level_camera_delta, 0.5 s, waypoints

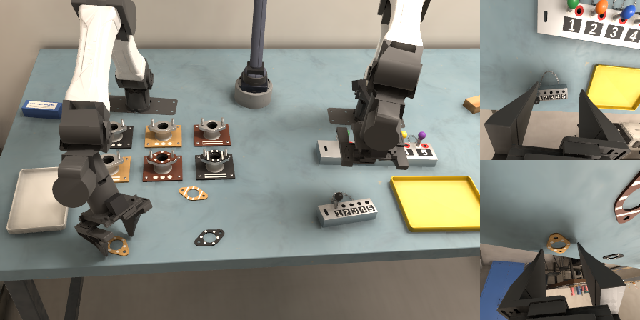R -194 779 584, 38 87 -31, 63 0 77, 60. L 294 681 756, 2 100 4, 100 -2 -4, 75. Camera 793, 4 68 73, 100 -6 0

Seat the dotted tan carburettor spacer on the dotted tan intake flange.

R498501496500501500468 L500500500
